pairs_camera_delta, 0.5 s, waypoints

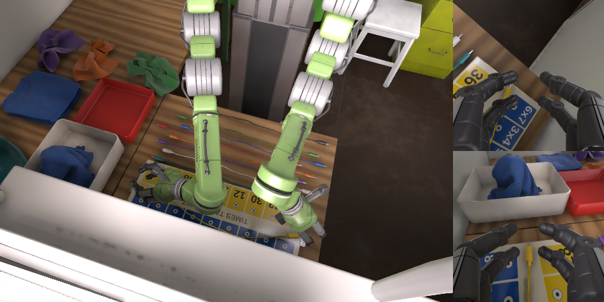R -247 86 890, -82 -10 57, 40 -80 45, 25, tips 18 -21 147, 18 21 147, -18 21 147, -18 -20 147. L 218 200 788, 48 54 69, 32 63 -71, 26, tips 18 21 147, 18 -21 147, -18 -21 147, -18 21 147. Base. Camera 942, 2 -48 -88

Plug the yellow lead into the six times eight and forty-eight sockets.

R: position x=-2 y=+17 z=+30 rotation rx=+0.1 ry=-0.2 rz=-0.4 grip=-18 thumb thumb_x=+0 thumb_y=+8 thumb_z=-1 index index_x=+0 index_y=-9 index_z=-1 middle middle_x=+0 middle_y=-9 middle_z=-1 ring ring_x=+0 ring_y=+9 ring_z=-1 | L: position x=+0 y=+0 z=+0 grip=+1 thumb thumb_x=+0 thumb_y=+0 thumb_z=+0 index index_x=+0 index_y=+0 index_z=+0 middle middle_x=+0 middle_y=+0 middle_z=+0 ring ring_x=+0 ring_y=+0 ring_z=+0
